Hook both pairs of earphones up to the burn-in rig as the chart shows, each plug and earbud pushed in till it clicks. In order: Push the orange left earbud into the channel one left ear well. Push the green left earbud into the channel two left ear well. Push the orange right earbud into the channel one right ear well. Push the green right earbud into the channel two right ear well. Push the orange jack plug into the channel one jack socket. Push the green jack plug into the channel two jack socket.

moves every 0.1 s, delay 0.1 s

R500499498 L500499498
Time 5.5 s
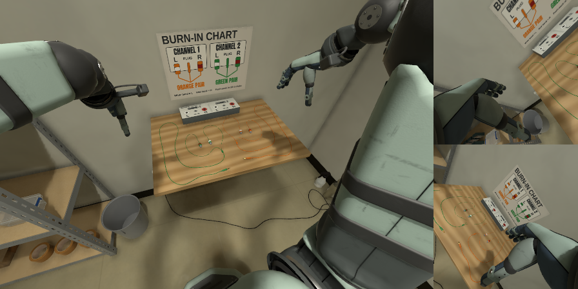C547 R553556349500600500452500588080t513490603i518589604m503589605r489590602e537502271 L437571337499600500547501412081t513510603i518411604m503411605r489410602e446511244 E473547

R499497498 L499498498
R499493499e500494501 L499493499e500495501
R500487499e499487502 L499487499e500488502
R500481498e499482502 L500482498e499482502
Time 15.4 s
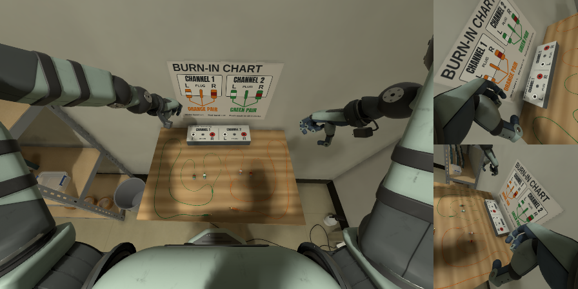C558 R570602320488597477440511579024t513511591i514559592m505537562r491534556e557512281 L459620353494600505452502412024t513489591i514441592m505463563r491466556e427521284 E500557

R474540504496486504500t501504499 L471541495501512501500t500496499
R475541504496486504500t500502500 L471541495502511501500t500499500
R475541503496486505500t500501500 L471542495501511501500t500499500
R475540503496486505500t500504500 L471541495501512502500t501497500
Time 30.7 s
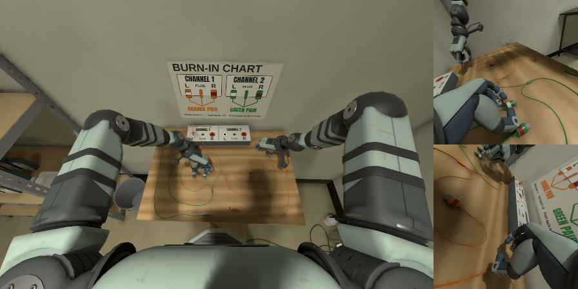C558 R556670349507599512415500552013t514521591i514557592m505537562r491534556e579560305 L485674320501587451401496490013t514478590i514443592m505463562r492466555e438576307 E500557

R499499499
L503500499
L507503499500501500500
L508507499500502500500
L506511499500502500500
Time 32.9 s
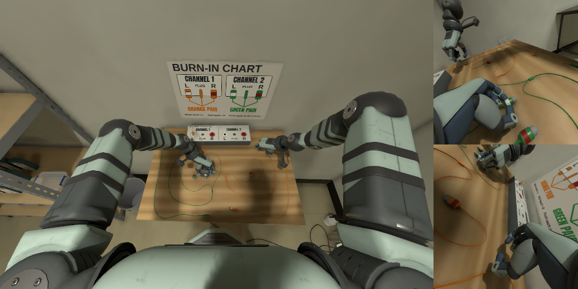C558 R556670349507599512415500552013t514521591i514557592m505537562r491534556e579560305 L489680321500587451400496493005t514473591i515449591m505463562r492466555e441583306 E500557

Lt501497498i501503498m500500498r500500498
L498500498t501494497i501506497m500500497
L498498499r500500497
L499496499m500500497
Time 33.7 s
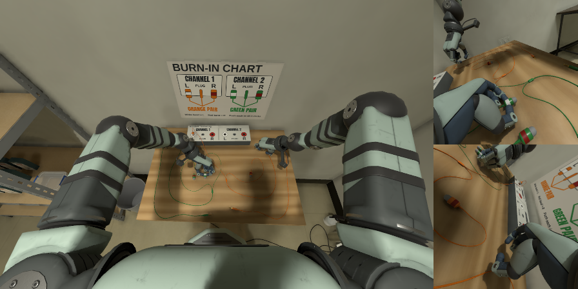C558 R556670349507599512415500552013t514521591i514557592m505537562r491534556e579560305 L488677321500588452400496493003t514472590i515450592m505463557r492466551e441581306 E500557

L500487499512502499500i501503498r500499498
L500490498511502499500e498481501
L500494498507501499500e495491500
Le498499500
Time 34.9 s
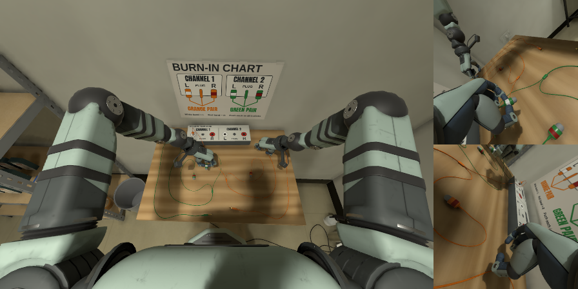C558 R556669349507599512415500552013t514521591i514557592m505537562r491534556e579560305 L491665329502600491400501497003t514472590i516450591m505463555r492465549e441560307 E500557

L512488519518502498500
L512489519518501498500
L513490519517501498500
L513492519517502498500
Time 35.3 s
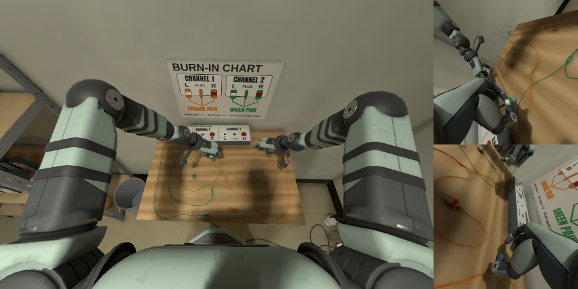C558 R556670349507599512415500552013t514521591i514557592m505537562r491534556e579560305 L496660339504598518400504501003t514472590i516450591m505463555r492465549e444555306 E500557

L512493520518502498500t500498500
L512494521518502498500
L512496521517502498500
L513497520517502498500t501497499i500504498
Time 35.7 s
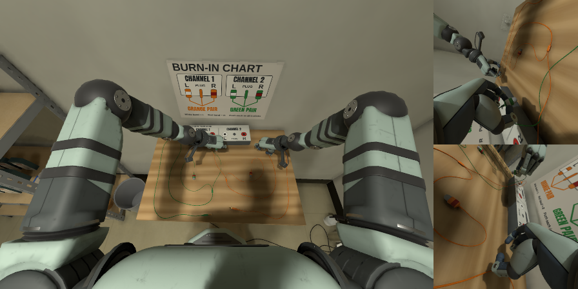C558 R556670349507599512415500552013t514521591i514557592m505537562r491534556e579560305 L502657349507590543400506505004t514473590i516450591m505463555r492465549e447556306 E500557

L512497520518501498500
L511498521518501497500
L511500522517502498500
L510501522517502498500
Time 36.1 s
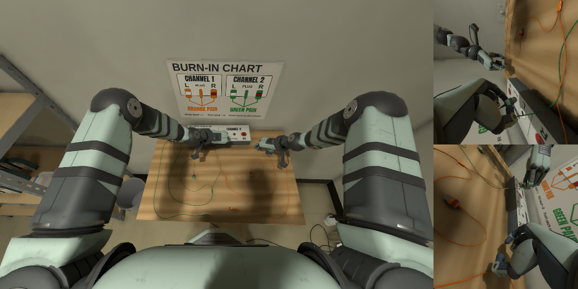C558 R556670349507599512415500552013t514521591i514557592m505537562r491534556e579560305 L508656360511576564401507510004t515473590i515451591m505463555r492465549e451561307 E500557

L508502523518502498500
L507504522517501498500t500496498i501504498m500499499r500499499
L504504518513501498500t500496499i501504499e501531500
L501504513509501499500
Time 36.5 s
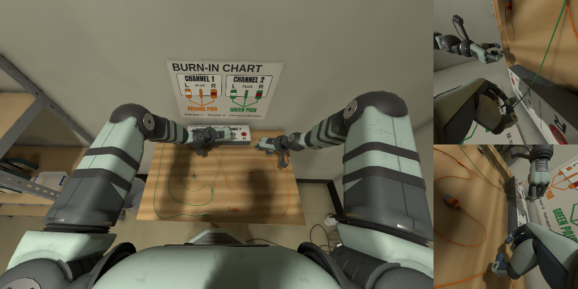C558 R556670349507599512415500552013t514521591i514557592m505537562r491534556e579560305 L512657370515557581401506514004t515473590i515451591m505463555r492465548e454572307 E500557

L499502508505500499500
L499501504
hold
L500499499
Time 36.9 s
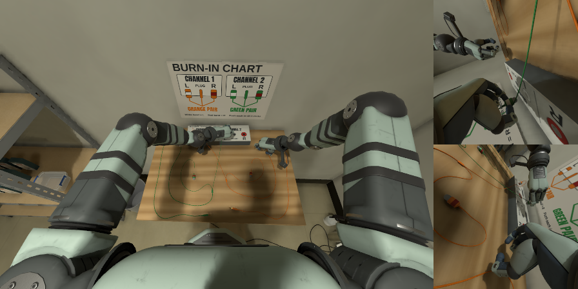C558 R556670349507599512415500552013t514521591i514557592m505537562r491534556e579560305 L512658374516552584401506515004t515473590i516451592m505462554r492464548e454579307 E500557

hold
hold
L499503499500500503500
L499508499500500505500
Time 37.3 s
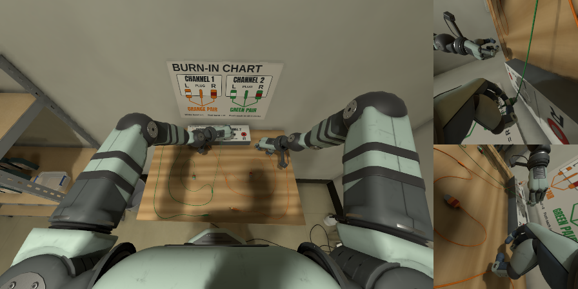C558 R556670349507599512415500552013t514521591i514557592m505537562r491534556e579560305 L512659374515552584401505515004t515473590i516451592m505462554r492464548e454579307 E500557

L500508499500500504500
L500507499
L499506499
L499505499
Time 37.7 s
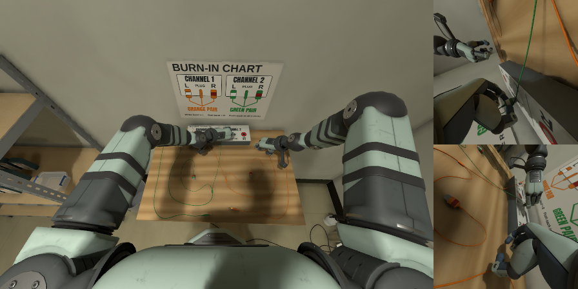C558 R556670349507599512415500552013t514521591i514557592m505537562r491534556e579560305 L512663374513553584401501515004t515473590i516451592m505462554r492464548e455580307 E500557

L499504498
L499504498
L499503499
L499504499
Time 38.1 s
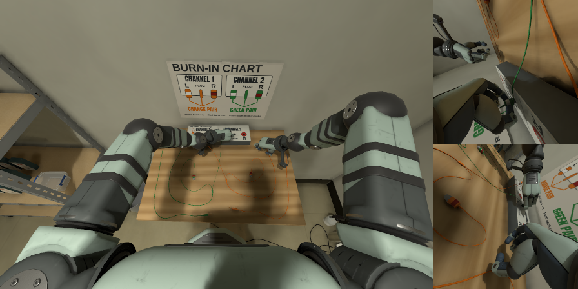C558 R556670349507599512415500552013t514521591i514557592m505537562r491534556e579560305 L512665375513553584401501515004t514473591i516451592m505462554r492464548e456583306 E500557

L499503499
L500503498
Lt501495498i501505498
L500502499t501494497i500506497
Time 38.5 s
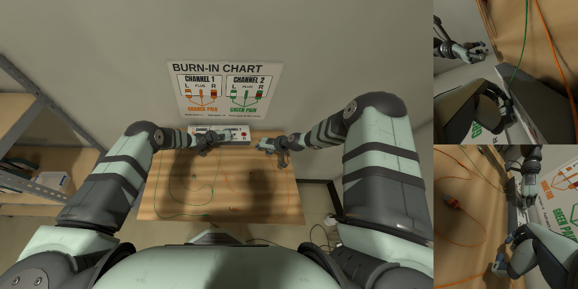C558 R556670349507599512415500552013t514521591i514557592m505537562r491534556e579560305 L512666375513553584401501515004t514473590i516451592m505462554r492464548e456585306 E500557

Lt502493497i501506497m500500499r500500499
Lt502492497i501507497
hold
Lt501495498i500503498m500501501r500501501
Lt501501500i499496500m500501506r500502505
Lt501505501i499491501m500500506r500502507
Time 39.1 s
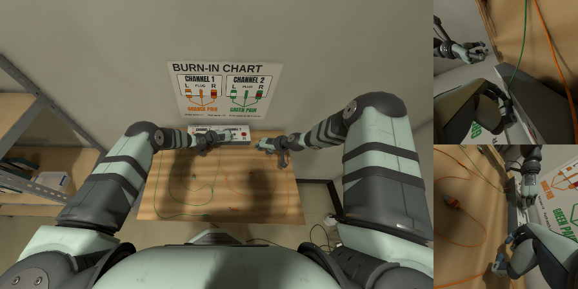C558 R556670350507599512415500552013t514521591i514557592m505537562r491534556e579560305 L512666375513553584401501515003t514473590i515452591m505462554r492464547e456585306 E500557

Lt501506501i499491501m500499506r500501507
hold
Lt500502500m500501503
hold
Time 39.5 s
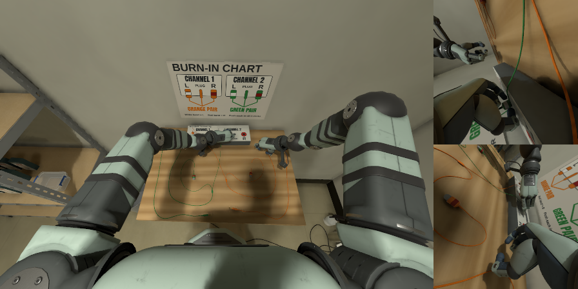C558 R556670349507599512415500552013t514521591i514557592m505537562r491534556e579560304 L512667375513553584401501515013t514478591i514443592m505462560r492466555e456585306 E500557

hold
L499498499
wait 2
L499498498
L498498495
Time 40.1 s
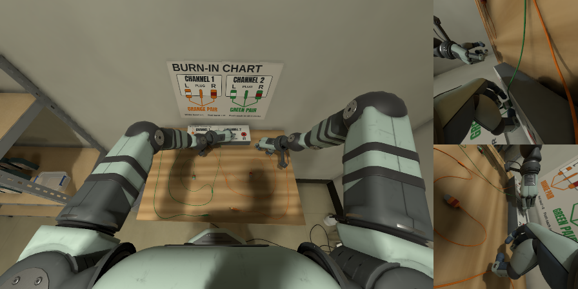C558 R556670349507599512415500552013t514521591i514557592m505537562r491534556e579560305 L512666375513553584401501515014t514479591i514442592m505464562r492466556e456585306 E500557

L497497491
L496496484
R499499498500499500500 L495494476
R497498495497498501500 L491490469496497499500
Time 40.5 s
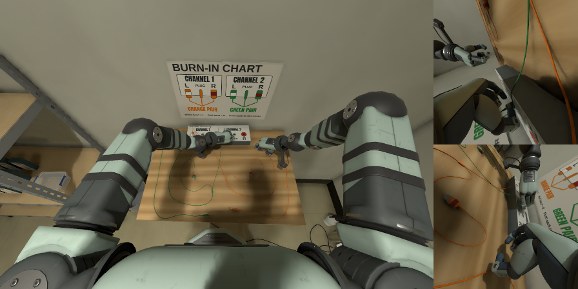C558 R556670349507599512415500552013t514521591i514557592m505537562r491534556e579560305 L511665371513553584401501515014t514479591i514442592m505464562r492466556e455582306 E500557

R495496491494497502500 L486488467492493498500e488473503
R492495487491494504500 L481488470489491498500e482473502
R490496483488493505500 L475490476487490498500
R490497482487493505500 L470493483486489497500
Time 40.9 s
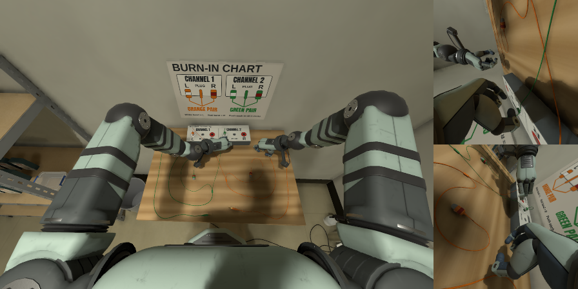C558 R554669346504600504412501547013t514521591i514557592m505537562r491534556e579559305 L505661357507561579400504505014t514479591i514442592m505464562r492466556e450570308 E500557

R489497482486492505500 L467496488486489497500
R489499481486492506500 L464499491486490497500
R489500481487492506500 L463501494487490497500
R490500481487492505500 L464503496487489497500
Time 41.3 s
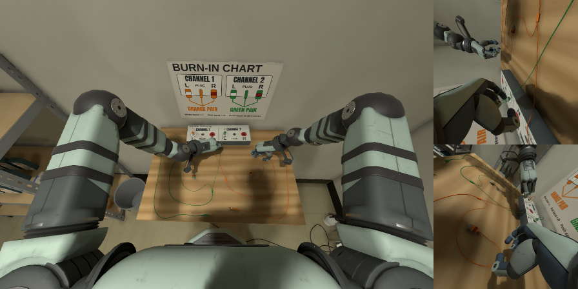C558 R550668337497598483407503536013t514521591i514557592m505537562r491534556e579561305 L491660351498576564401508488014t514479591i514442592m505464562r492466556e441562307 E500557

R490502481486492505500 L464505497486489498500
R490504482486492506500 L464506498486489498500
R490506483487493506500 L464507498487489498500
R492507486490495504500 L464507499487490497500e478501494
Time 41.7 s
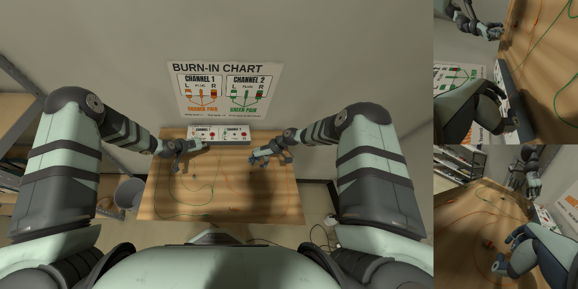C558 R546669329492592462403502523013t514521591i514557592m505537562r491534556e579569305 L475663349492588547405508470014t514479591i514442592m505464562r492466556e432558305 E500557

R495508490493496502500 L464507499487490497500e479503494
R497507493 L464509498486489497500e483505495
R498506496 L466508499487489498500e486506496
R499503498500500501500 L472507499489491498500
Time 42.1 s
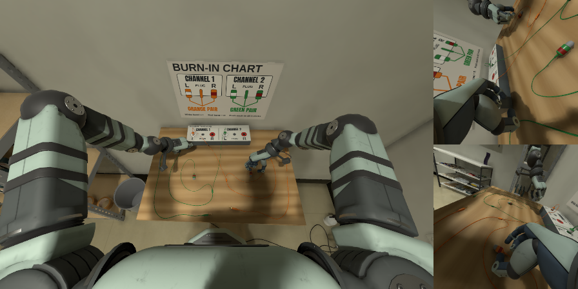C558 R543672324492587451402500517013t514521591i514557592m505537562r491534556e579576305 L460667348491596526412504453014t514479591i514442592m505464562r492466556e423559302 E500557

L479505499492494498500
L489503499496497499500
hold
hold
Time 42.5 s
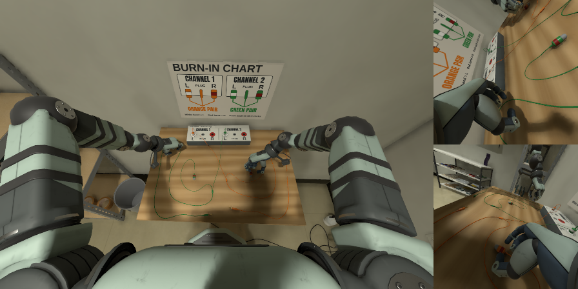C558 R543674324491587451401500517013t514521591i514557592m505537562r491534556e580578305 L450669348492599513417501444014t514479591i514442592m505464562r492466556e419560300 E500557

hold
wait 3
L501499499
hold
hold
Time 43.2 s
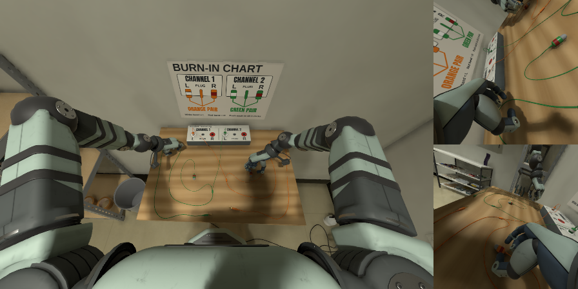C558 R543673324491587451402500517013t514521591i514557592m505537562r491534556e579578305 L451669348492599513417500444014t514479591i514442592m505464562r492466556e419560300 E500557

hold
R495502499
R491505499500501500500
R493508499500502499500
R497511499
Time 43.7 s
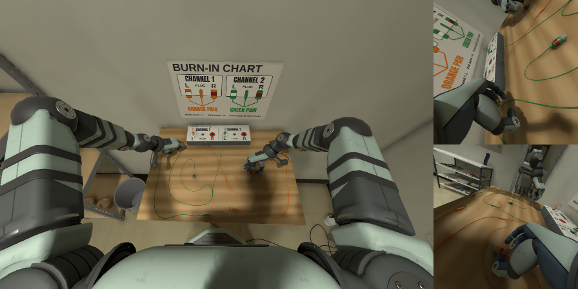C558 R541675324491587451402500518013t514521591i514557592m505537562r491534556e578579305 L451669348492599513417500444014t514479591i514442592m505464562r492466556e419560300 E500557

R499511499500501500500 L500499499
R500508499
R501505498
R500503499
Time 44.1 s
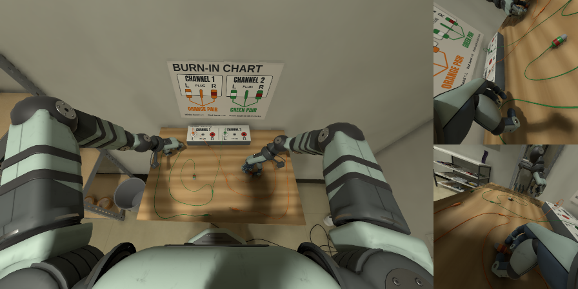C558 R540679324490587451402500519013t514521591i514557592m505537562r491534556e578583305 L451669348492599513417500444014t514479591i514442592m505464562r492466556e419560300 E500557

hold
hold
Rt499501500
hold
Rt499502500i500499501
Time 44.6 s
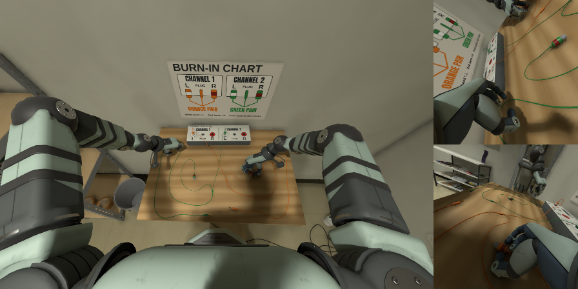C558 R540680324490587452402500519013t515521590i515557591m505537562r491534556e578584305 L451669348492599513417500444014t514479591i514442592m505464562r492466556e419561301 E500557

Rt499505500i500496500
R501501498
Ri500496500
Ri500496501
R500500498i500496501
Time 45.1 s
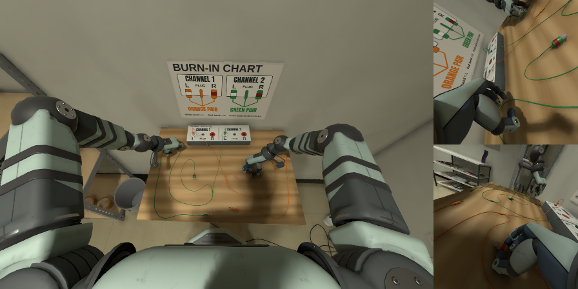C558 R540680324490587452402500520007t515525590i515553591m505537562r491534556e578584305 L451669348492599513417500444014t514479591i514442592m505464562r492466556e419560300 E500557

Rt499502501i500496501
Rt500503500i501495500
Rt500500499i500499499
Rt500503498i501496498m500500498r500500498
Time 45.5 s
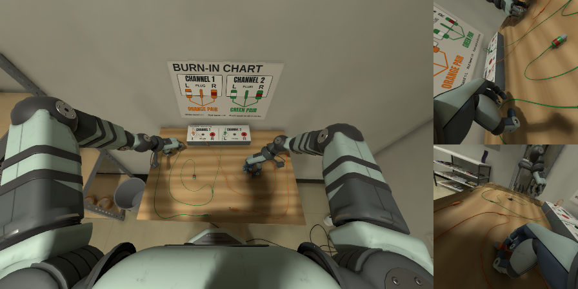C558 R540679324490587452402500520004t515526591i515549592m505537562r491534556e578584305 L451669348492599513417500444014t514479591i514442592m505464562r492466556e419560300 E500557

Rt500506497i501494496m500500497
R500499497r500500497
R500497498t501508497i501493497m500500497
R500494499t501507498i501495498m500500497r500500498
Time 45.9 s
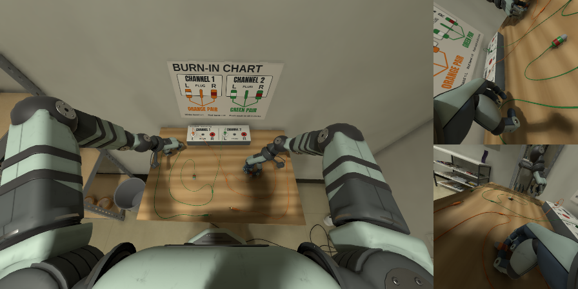C558 R540680324490587451402500520003t514527590i516548590m505537560r491534553e578584305 L451669348492599513417500444014t514479591i514442592m505464562r492466556e419560300 E500557

R500491499501500500500t501504499i500497500r500500498
R500488499505499500500t501503499i500498500m500500497r500500498
R499487498510498500500r500500498
R499488498512497500500r500501498
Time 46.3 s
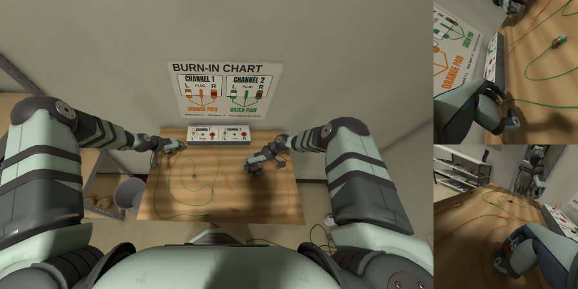C558 R540676324491589456402499519003t515527590i515548592m506537556r491534551e578579305 L451669348492599513417500444014t514479591i514442592m505464562r492466556e419560300 E500557

R500490498511497500500m500501499
R500494499507498500500
R500497499
hold
